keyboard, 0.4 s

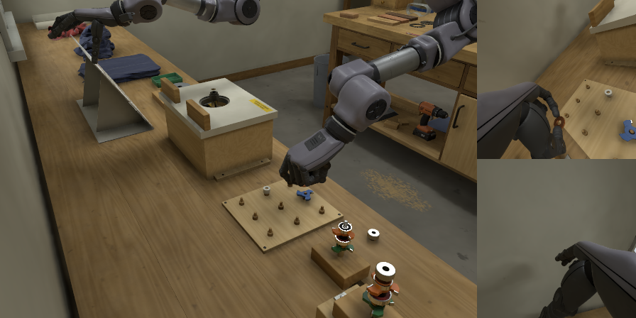R -437 274 1010, -57 80 -18, -82 -56 10, 96, tips 15 -12 123, 26 105 124, 5 106 125, -16 106 122, -40 102 103. L 127 493 672, 0 100 0, 99 0 17, 8, tips 15 -29 108, 22 -59 110, 5 -45 63, -12 -42 56, -28 -39 51. Base. Camera 1463, -1 53 85, 100 3 0

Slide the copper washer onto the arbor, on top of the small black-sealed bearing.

L> d41 r7 s72 x8
